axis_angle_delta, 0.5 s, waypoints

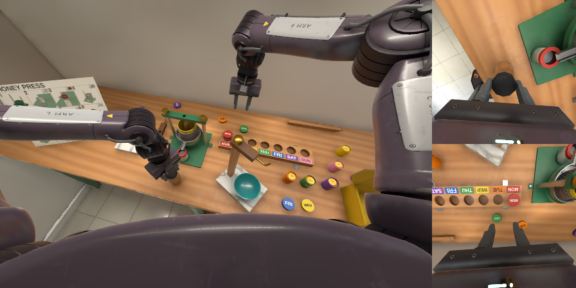R 597 -131 222, 0 0 -100, 21 98 0, 39. L 356 174 97, 0 0 -100, 71 -70 0, 51. Base. Camera 128 -2 656, 54 -2 -84, -4 -100 0

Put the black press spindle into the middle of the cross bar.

right position: -0.1 0.0 0.1
left position: 3.2 -0.8 7.9; rotation: -0.01 0.02 1.00 20.1; gripper: 4.1
base: 0.0 0.0 0.0
